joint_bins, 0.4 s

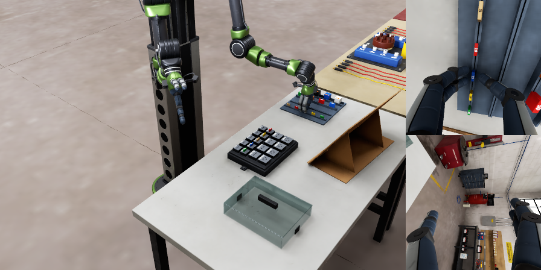R joints 31 -1 141 0 -100 -1, 503 -468 1259, 85 -49 -17, 15 -8 99, 126, tips 0 -75 146, 12 74 147, -12 74 147. L joints 12 3 85 -34 -85 -93, 468 347 853, 1 -11 -99, -11 99 -11, 16, tips 0 17 145, 12 -16 147, -12 -16 147. Torso joints 763. Base. Camera 1425 -1189 1966, -61 54 -58, 68 73 -4

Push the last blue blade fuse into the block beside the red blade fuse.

128 128 128 128 128 128 255 128 128 128 128 128 128 128 128 128 128 128 128 128 128 128 10 128 124 128 128 132 128 128 133 128 128 128 128 128
